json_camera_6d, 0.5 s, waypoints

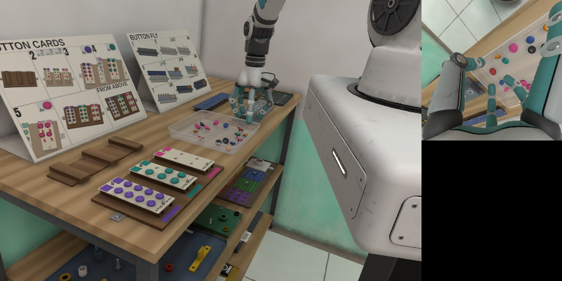R 122 -88 987, -6 92 40, -90 -22 37, 51, tips 0 -34 147, 112 -36 129, 20 27 147, -20 28 147, -111 -36 131. Base. Camera 393, 8 -91 -41
{"arm": {"position": [0.122, -0.088, 0.987], "rotation": [-0.429, 0.336, -0.839, -0.902, -0.221, 0.372], "gripper": 0.051, "thumb": [0.000, -0.034, 0.147], "index": [0.112, -0.036, 0.129], "middle": [0.020, 0.027, 0.147], "ring": [-0.020, 0.028, 0.147], "little": [-0.111, -0.036, 0.131]}, "base": [0.000, 0.000, 0.000]}

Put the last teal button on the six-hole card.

{"arm": {"position": [0.113, -0.082, 0.983], "rotation": [0.126, 0.414, -0.902, -0.988, 0.132, -0.078], "gripper": 0.052, "thumb": [0.000, -0.034, 0.147], "index": [0.112, -0.036, 0.129], "middle": [0.020, 0.027, 0.147], "ring": [-0.020, 0.028, 0.147], "little": [-0.113, -0.037, 0.128]}, "base": [0.000, 0.000, 0.000]}
